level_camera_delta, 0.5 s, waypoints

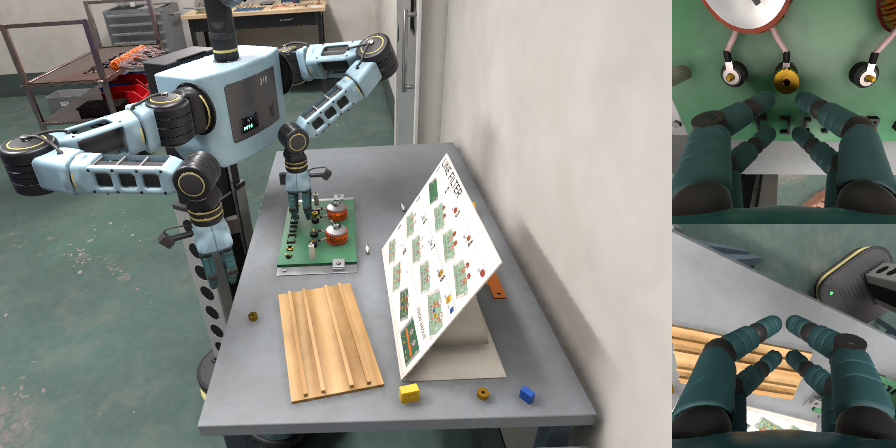R -258 564 736, 0 100 1, -42 -1 91, 3, tips 19 -9 131, 19 9 131, -19 9 131, -19 -10 131. L -134 666 1150, 0 100 0, -1 0 -100, 16, tips 19 17 131, 19 -15 131, -19 -15 131, -19 16 131. Base. Camera 713, -3 53 85, 100 6 0

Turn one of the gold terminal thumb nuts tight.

R501499502500500500501t500500500i500501499m500500500r500500500 L524501506500500500498t500498500i500500500m500500500r500500500 B500500500
